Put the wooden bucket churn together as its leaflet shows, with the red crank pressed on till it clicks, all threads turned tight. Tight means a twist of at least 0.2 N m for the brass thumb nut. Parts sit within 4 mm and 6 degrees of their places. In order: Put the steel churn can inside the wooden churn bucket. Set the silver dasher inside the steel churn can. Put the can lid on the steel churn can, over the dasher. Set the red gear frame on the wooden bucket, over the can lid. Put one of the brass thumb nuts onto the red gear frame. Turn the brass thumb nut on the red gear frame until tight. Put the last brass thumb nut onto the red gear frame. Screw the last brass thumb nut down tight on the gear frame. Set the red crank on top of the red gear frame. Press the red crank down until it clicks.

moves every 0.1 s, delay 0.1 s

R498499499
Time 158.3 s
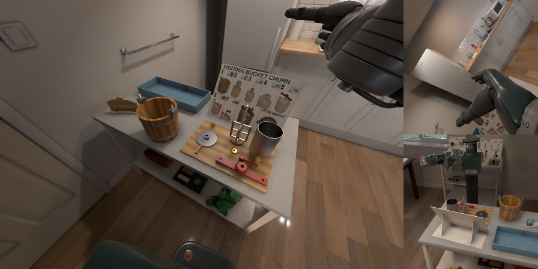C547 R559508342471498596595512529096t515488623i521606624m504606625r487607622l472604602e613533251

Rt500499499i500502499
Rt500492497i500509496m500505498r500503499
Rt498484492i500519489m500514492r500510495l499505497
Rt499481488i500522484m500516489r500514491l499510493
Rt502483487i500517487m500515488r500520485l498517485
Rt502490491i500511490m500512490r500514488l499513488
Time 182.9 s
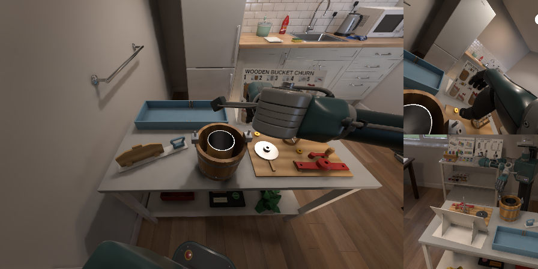C547 R540563340513586549518450584060t515508625i521583626m504581626r488581622l472581609e607536264

R546502514506501500500t500509500i500495500m500495500r500495500l500498500e523516464
R548501515503501501500t500503499i500497499m500497499e519513465
R548501515t501516497i500490498m500492498e515511468
R547501515499500501500t500503500i500499500m500499500e511506472
R544500515493501502500t501510499i500496500m500498500
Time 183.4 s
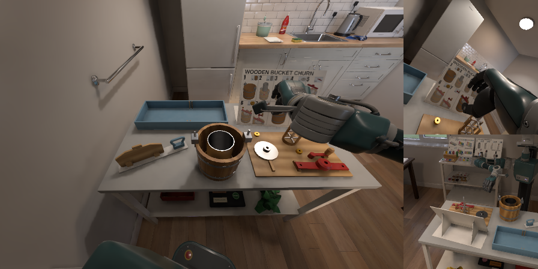C547 R568564349514581557518441579030t515524623i521569624m504570624r488573622l472576609e618544244

R540499515487501504500t500495501i500505501m500503501
R536498514484501504500
R534498513484501504500
R533498513483500504500i500501500
R534498513483500504500
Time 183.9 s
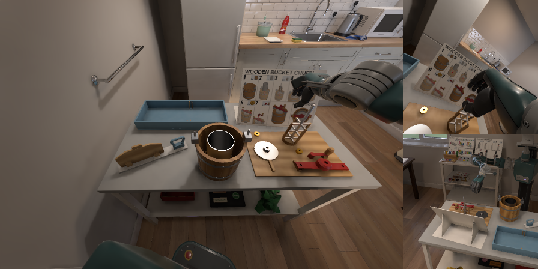C547 R589565356508593535523464591036t515521624i521573625m504573625r488573622l472576609e617539244

R532499513484501503500
R531499512485501503500
R528499511486501503500
R525499509488501502500e487493522
R520499507492500501500
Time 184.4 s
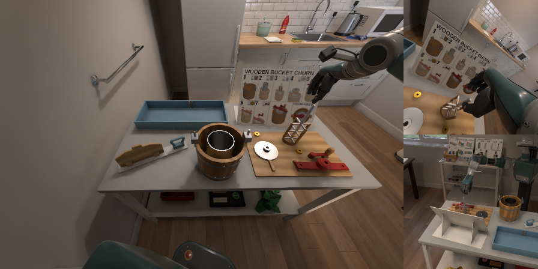C547 R606565361501600506526494596037t515521624i521572625m504573625r488573622l472576609e611535256

R516498505496500500500
R509500502498500500500
R503500500
hold
hold
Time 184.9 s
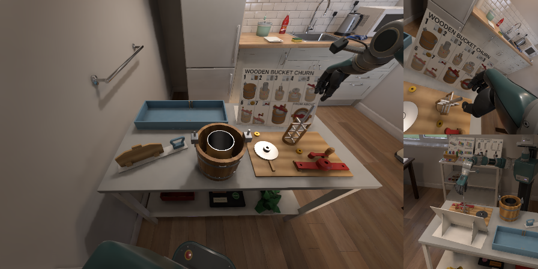C547 R612565363500600500525500597037t515521624i521572625m504573625r488573622l472576609e609535259

hold
hold
R496511499
R494522498
R496527498
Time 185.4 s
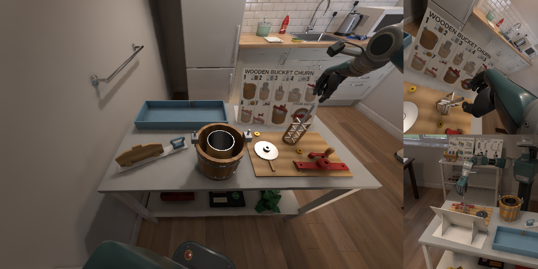C547 R612568363500600500525500597037t515521624i521572625m504573625r488573622l472576609e610536259

R498526499
R498523499
R498518499e502506498
R498509499
R499502499
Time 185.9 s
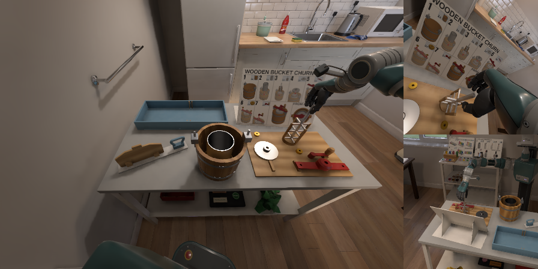C547 R611580363500600500525500597037t515521624i521572625m504573625r488573622l472576609e612541257

hold
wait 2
Rt500503500i500497500m500497500r499497500l500497500
R500499499t500505500i500495500m500495500r499495500l500495500
Ri500495500m500495500r500495500l500495500
Rt500504500i500495500m500495500r500495500l500495500
